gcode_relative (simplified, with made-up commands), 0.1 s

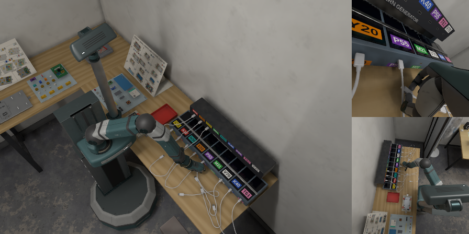R 468 396 9, 0 0 -100, 74 67 0, 2, tips 18 35 106, 18 58 108, 7 44 63. Base. Camera 997 -148 1703, -46 34 -82, 63 77 -3

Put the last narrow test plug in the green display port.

G91 G1 X10.5 Y3.0 Z0.3 A0.9 B0.5 C-1.9 S0.0
M100 (index) -0.3 0.0 1.1
